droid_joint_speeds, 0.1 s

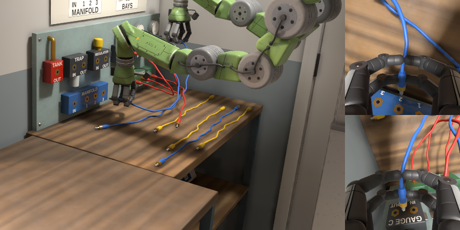R joints 10 41 59 13 62 -150 -26, 637 -292 213, -2 0 -100, 19 98 0, 0, tips 18 -8 129, 18 7 129, -18 11 128, -18 -12 128. L joints -6 22 51 30 51 -122 -27, 635 103 53, 6 -16 -99, -23 96 -17, 0, tips 18 9 130, 18 -6 129, -18 -12 129, -18 11 128. Torso joints 705. Base. Camera -218 1524 589, 40 -86 -32, -89 -45 9

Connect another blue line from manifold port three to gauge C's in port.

[-0.03, 0.03, -0.45, 0.34, -0.15, 0.17, -0.55, 1.00, 0.000, 0.000, 0.000, 0.000, 0.000, 0.000, 0.000, 0.000, 0.000, 0.000, 0.000, 0.000, -0.08, 0.54, -0.49, -0.23, 0.02, 0.09, -0.59, 1.00, 0.000, 0.000, 0.000, 0.000, 0.000, 0.000, 0.000, 0.000, 0.000, 0.000, -0.010, 0.000, 0.000, 0.000, 0.000, 0.00]
